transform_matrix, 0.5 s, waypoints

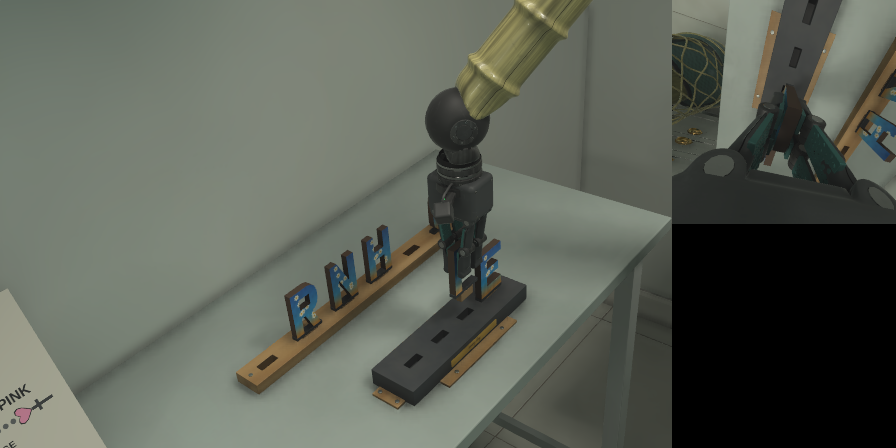R 661 -88 998, 0 0 -100, 87 -49 0, 11. Camera 532 886 1704, 26 -80 -54, -96 -24 -12
matrix: 0.486 0.874 0.004 0.661 0.874 -0.486 0.002 -0.088 0.004 0.002 -1.000 0.998; gripper: 0.011

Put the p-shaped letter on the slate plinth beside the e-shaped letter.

matrix: 0.486 0.874 0.005 0.661 0.874 -0.486 0.002 -0.088 0.004 0.004 -1.000 0.966; gripper: 0.000
